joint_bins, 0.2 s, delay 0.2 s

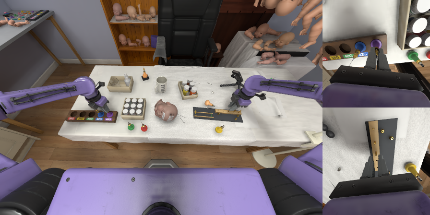R joints 137 52 7 94 -43 -59 -63, 481 -450 69, 0 0 -100, -100 1 0, 14. L joints 131 64 31 112 -60 -75 -141, 453 337 90, 0 0 -100, -34 -94 0, 10. Torso joints 701. Base. Head 0 58. Camera 118 -1 652, 53 0 -85, 0 -100 0

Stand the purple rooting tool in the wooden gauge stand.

125 128 128 128 127 131 128 39 128 128 128 128 128 128 128 0 128 128 128 128 128 128
